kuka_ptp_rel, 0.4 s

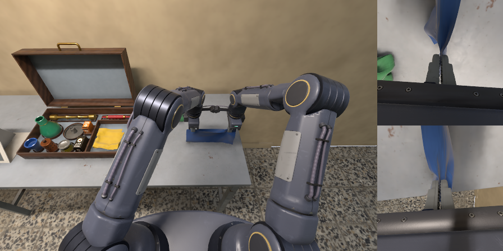R joints -1 51 -2 82 -26 47 -73, 563 -208 117, 5 0 -100, 100 -1 5, 2. L joints -36 69 -26 67 6 52 -69, 567 -24 116, 4 0 -100, -100 1 -4, 3. Torso joints 592. Base. Head 0 52. Camera 50 -1 799, 62 0 -79, 0 -100 0

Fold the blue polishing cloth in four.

R: PTP_REL {A1 -0.80, A2 -1.67, A3 -2.70, A4 9.76, A5 -2.91, A6 -11.15, A7 3.77}
R: GRIP(3.7)
L: PTP_REL {A1 -3.85, A2 -0.95, A3 -1.37, A4 10.38, A5 1.06, A6 -11.00, A7 1.09}
L: GRIP(4.1)
